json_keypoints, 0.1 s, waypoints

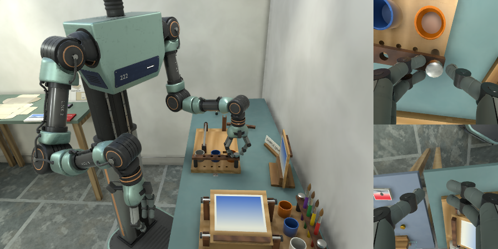R 414 -320 192, 11 2 -99, -45 89 -3, 29, tips 0 -24 146, 12 23 146, -12 23 146. L 434 229 102, 0 0 -100, 78 62 0, 27, tips 0 23 145, 12 -22 147, -12 -22 146. Base. Camera 832 -629 767, -54 69 -48, 81 59 -6
{"right": {"points": [400.4, -322.6, 310.9, 424.8, -342.4, 192.5, 402.7, -298.3, 190.8], "thumb": [0.0, -23.8, 145.5], "index": [11.5, 22.6, 146.2], "middle": [-11.5, 22.7, 146.3]}, "left": {"points": [434.0, 228.2, 221.9, 452.6, 243.3, 102.0, 415.5, 213.7, 101.9], "thumb": [0.0, 22.6, 145.1], "index": [11.5, -21.9, 146.7], "middle": [-11.5, -21.8, 146.4]}, "base": [0.0, 0.0, 0.000]}

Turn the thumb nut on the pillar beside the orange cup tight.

{"right": {"points": [400.2, -321.5, 311.3, 424.7, -341.8, 193.0, 402.6, -297.5, 191.2], "thumb": [0.0, -23.9, 145.5], "index": [11.5, 22.7, 146.1], "middle": [-11.5, 22.8, 146.3]}, "left": {"points": [434.2, 228.3, 222.0, 442.6, 250.7, 102.0, 425.3, 206.6, 101.9], "thumb": [0.0, 21.9, 143.9], "index": [11.5, -22.6, 146.6], "middle": [-11.5, -21.7, 146.1]}, "base": [0.0, 0.5, 0.000]}
